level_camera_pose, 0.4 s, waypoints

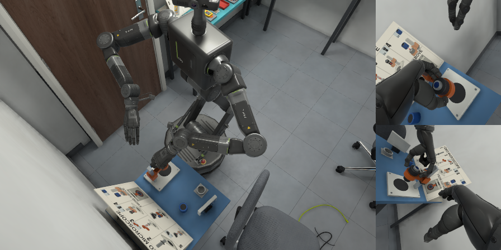R -288 1139 590, -11 94 -33, 17 -31 -94, 96, tips 15 -12 123, 21 106 124, 4 106 125, -13 107 122, -28 104 102. L -150 1179 456, -2 100 -1, 91 2 42, 52, tips 15 -14 125, 24 -80 125, 6 -80 125, -10 -41 66, -21 -39 59. Base. Camera 2126, -2 87 49, 100 2 0
R428785398489594467517469406096t500500500i500500500m500500500r500500500l500500500 L462795364498600499591502542052t500500500i500500500m500500500r500500500l500500500 B500500500

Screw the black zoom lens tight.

L462794364498600499532502595040t500494500i500506500m500506500l501500499
